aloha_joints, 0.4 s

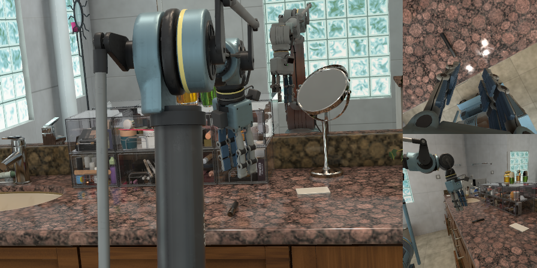R joints -93 13 96 -1 77 47, 229 704 151, 0 22 -98, 72 -67 -15, 47. Camera 490 -793 484, -22 96 -17, 97 21 -8
[-1.621, 0.223, 1.676, -0.025, 1.350, 0.812, 0.39]

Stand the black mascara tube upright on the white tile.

[-1.648, 0.304, 1.733, -0.032, 1.257, 0.529, 0.33]
